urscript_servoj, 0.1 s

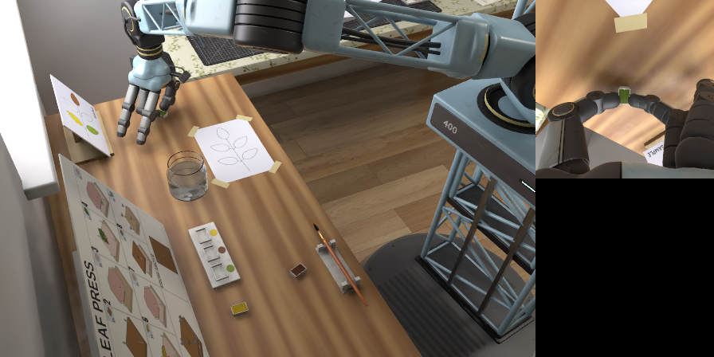R joints 22 75 -58 74 -115 -66 64, 576 -635 21, 1 1 -100, 86 51 2, 11, tips 0 -19 159, 30 118 163, 0 15 160, -30 118 163. Torso joints 522. Camera 925 460 910, -37 -60 -71, -85 52 1
servoj([0.3820, 1.3003, -1.0108, 1.2870, -2.0109, -1.1509, 1.1125])
rq_move(236)
set_thumb([0.000, -0.019, 0.159])
set_index([0.030, 0.118, 0.163])
set_middle([0.000, 0.015, 0.160])
set_ring([-0.030, 0.118, 0.163])
set_torso([0.522])

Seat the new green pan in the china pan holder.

servoj([0.3868, 1.2400, -1.0163, 1.2823, -2.0649, -1.2065, 0.9482])
rq_move(255)
set_thumb([0.000, -0.016, 0.157])
set_index([0.030, 0.110, 0.169])
set_middle([0.000, 0.010, 0.158])
set_ring([-0.030, 0.110, 0.169])
